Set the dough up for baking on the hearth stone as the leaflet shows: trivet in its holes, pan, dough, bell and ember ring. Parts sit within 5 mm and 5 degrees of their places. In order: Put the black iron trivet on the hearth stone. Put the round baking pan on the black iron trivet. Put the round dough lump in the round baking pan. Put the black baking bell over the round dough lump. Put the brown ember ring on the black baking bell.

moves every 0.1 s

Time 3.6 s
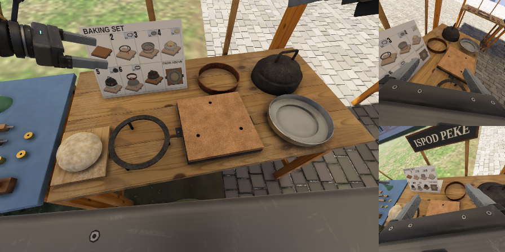C558 R564536351453548574587509549110e649528286 L443566349575548545552498415110e356566279

L500500500500500500460
R504507500499500499500 L499508498498500501460
R511519500497500498500 L497520496496499504460
R519534501495500496500 L495536493492498507460
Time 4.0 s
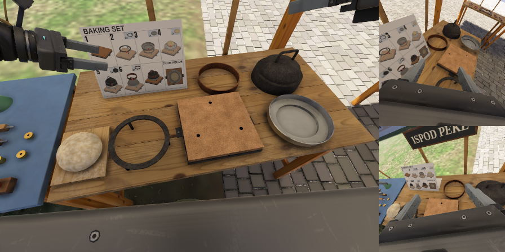C558 R567541352454551573587508549110e650530285 L442571348574552543553497415073e356566279

R526545501494500494500 L493548491490497509464
R530552501493499493500 L492556489488497511500
R531555501492499493500 L490559488487497511500e501503500
R531554501492499493500 L490559488487497511500e501501501
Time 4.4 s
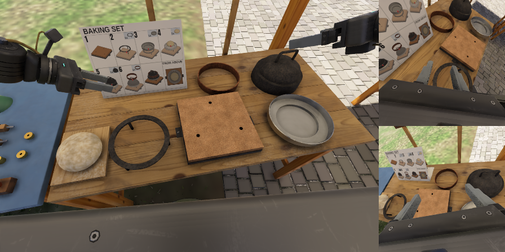C558 R578561352459562567587505549110e655539278 L439593344564568536557490418044e356569278

R531554501493500493500 L490559488487496511500e500497501
R531553501493500493500 L490558487487496512500e503500505
R530552500493500493500 L490554488488497511500e505503507
R527545500493500494500 L492548489489497510500e505502508
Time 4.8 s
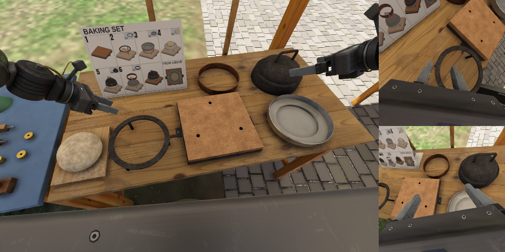C558 R590582353465572560587501549110e658545271 L435616339551582526562486423044e357569279

R522539500494500495500 L493540491491498508500e505502508
R516528500496500496500 L495529494494498506500
R511519500497500497500 L496519496496499504500
R506510500 L498511497497499502500
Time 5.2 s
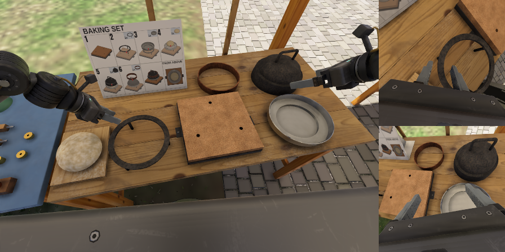C558 R596592353468576556587500549110e658547269 L433626337545587520565484426044e359571282

hold
hold
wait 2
R500500500 L500501500
L504508502500500501500
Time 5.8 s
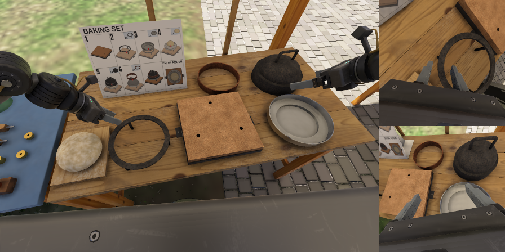C558 R596593353469577556587500549110e659548269 L433627337544588519566483426044e359571282

L508517503
L511522504
L511523505
L511523505
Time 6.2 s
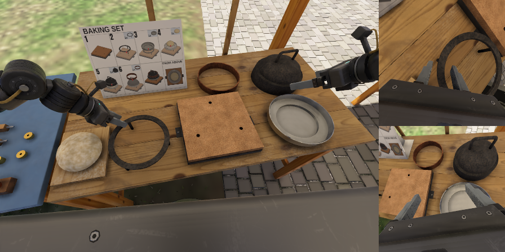C558 R597593353469577556587500549110e659548269 L437635338543588519566484426044e362576285

L511523505
L511521505
L509517504
L505510502
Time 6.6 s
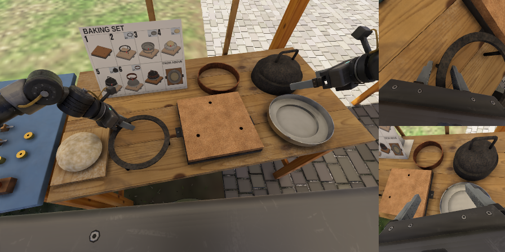C558 R597593353469577556587500549110e659548269 L441643340543588519566484426044e366581287

hold
L500500500
L500499500501500500460
L500499500500500500460
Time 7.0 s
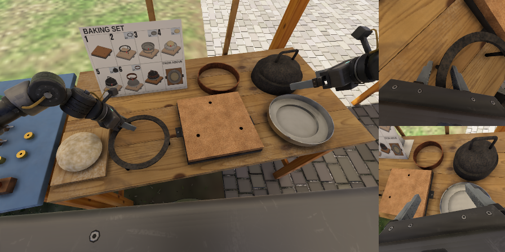C558 R597593353469577556587500549110e659548269 L442644341543588520566484426043e366582287

L500500500500500500460
L500500500500500500471
hold
hold
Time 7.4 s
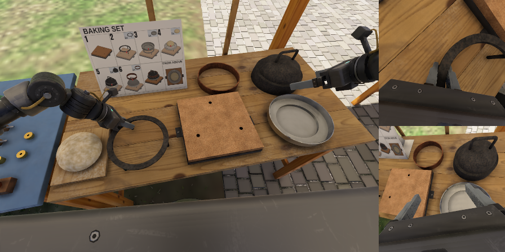C558 R597593353469577556587500549110e659548269 L441644341542588521566486426019e366582287

L501499500
L501492500
L500484500
L500475500
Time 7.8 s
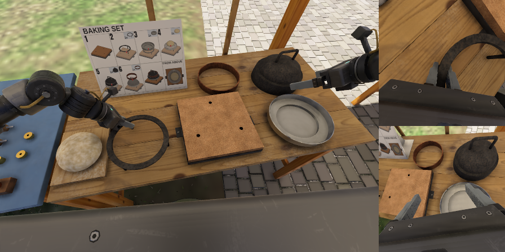C559 R597593353469577556587500549110e659548269 L442643340542588521566486426019e366580287

L500472499
L501475499
L500483499
L500491499
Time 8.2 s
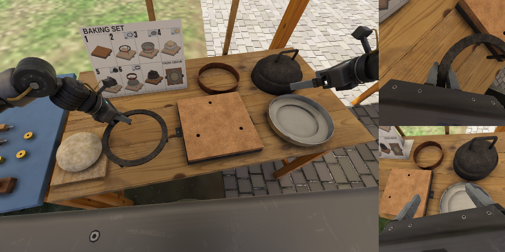C558 R597593353469577556587500549110e658548269 L441633341542588521566486426019e365576289

hold
L500497499498500498500
L500498499
L500498499497500498500
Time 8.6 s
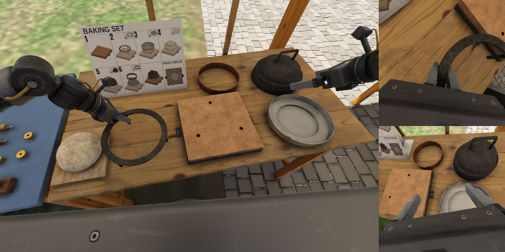C558 R597593353469577556587500549110e659548269 L441632340543588520566485426019e365576289

hold
L500498499498500498500
hold
L500498499
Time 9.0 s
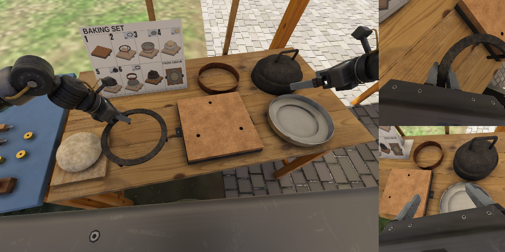C558 R597593353469577556587500549110e659548269 L441633340543588520566484426019e365576289

L507495501498501498500
L517491505498502498500e510490516
L531486509498504499500e518485527
L542482513499506499500e528485535
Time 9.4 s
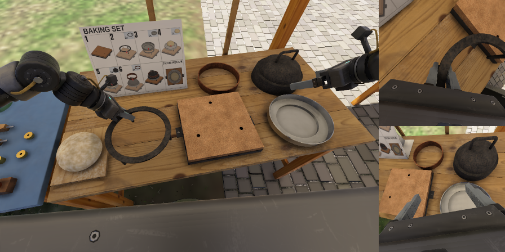C558 R597593353469577556587500549110e659548269 L447630343544588519564484425019e369573294

L550480515499507499500e535480540
L552481516499507499500e539481539
L553484517499507499500e543484537
L554488516499507498500
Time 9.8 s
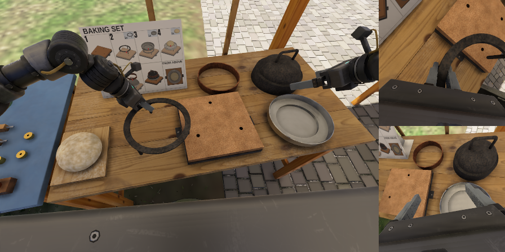C558 R597593353469577556587500549110e659548269 L467624349545588515556485419019e384566309

L555492517499507498500
L554496516499507499500
L554497517499507499500
L554498517499507499500
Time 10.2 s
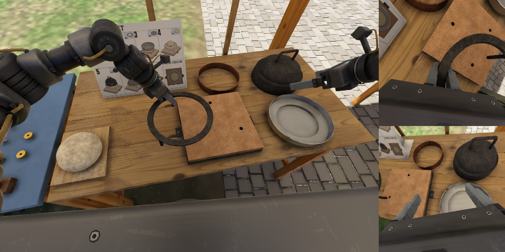C559 R597593353469577556587500549110e659548269 L489623356546588511548486413019e404565320

L554497517499507499500
L554498516499506499500
L554497517499506499500
L551498515499506499500
